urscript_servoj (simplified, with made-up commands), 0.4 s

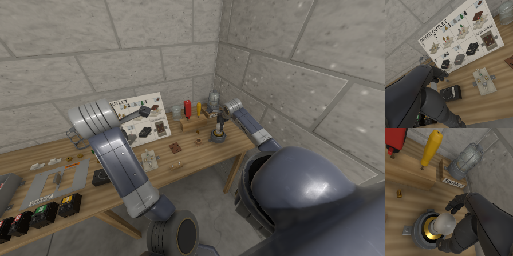R joints 80 61 -69 81 38 -72 30, 491 -557 117, -1 0 -100, 78 -62 -1, 62, tips 15 8 124, 24 85 125, 6 86 125, -10 40 65, -22 40 58. L joints -68 68 44 93 -60 -97 -3, 493 -33 281, 0 0 -100, -100 0 0, 96, tips 15 12 123, 21 -106 124, 4 -106 125, -13 -107 122, -28 -104 102. Torso joints 639. Base. Camera 100 -53 648, 60 -44 -67, -59 -81 0
right: servoj([1.4050, 1.0564, -1.2040, 1.4163, 0.6684, -1.2483, 0.5304])
right: rq_move(89)
right: set_thumb([0.015, 0.008, 0.124])
right: set_index([0.024, 0.085, 0.125])
right: set_middle([0.006, 0.086, 0.125])
right: set_ring([-0.010, 0.040, 0.065])
right: set_little([-0.022, 0.040, 0.058])
left: servoj([-1.1895, 1.1905, 0.7594, 1.6235, -1.0445, -1.6908, -0.0517])
left: rq_move(0)
left: set_thumb([0.015, 0.012, 0.123])
left: set_index([0.021, -0.106, 0.124])
left: set_middle([0.004, -0.106, 0.125])
left: set_ring([-0.013, -0.107, 0.122])
left: set_little([-0.028, -0.104, 0.102])
set_torso([0.639])
set_base([0.000, 0.000, 0.0000])

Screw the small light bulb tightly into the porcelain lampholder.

right: servoj([1.4188, 1.1376, -1.1564, 1.1504, 1.3123, -1.1702, -0.5279])
right: set_thumb([0.014, 0.008, 0.124])
right: set_middle([0.006, 0.085, 0.125])
right: set_ring([-0.010, 0.040, 0.066])
right: set_little([-0.021, 0.039, 0.060])
left: servoj([-1.1897, 1.1877, 0.7611, 1.6237, -1.0427, -1.6885, -0.0509])
set_base([0.000, 0.000, -0.0003])
